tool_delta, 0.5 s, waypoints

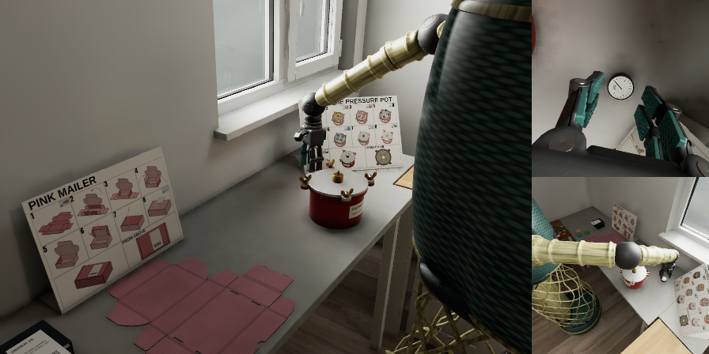R 171 724 1608, 0 100 0, -38 1 92, 56. Base. Camera 810, 0 44 90, 100 0 0

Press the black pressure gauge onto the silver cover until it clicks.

R499501551 B500500500
